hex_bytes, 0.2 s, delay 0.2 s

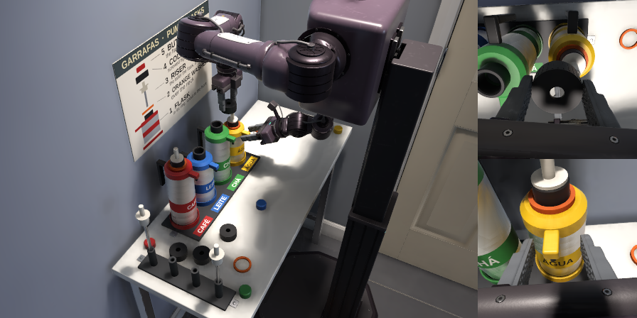R 33 962 1203, -78 48 39, 45 0 89, 50. L -38 834 1209, 0 100 0, 58 0 82, 54. Base. Camera 1111, 0 67 74, 100 0 0

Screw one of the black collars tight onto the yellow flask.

8008008008008008008B280081381180B7F77E39A3800800800
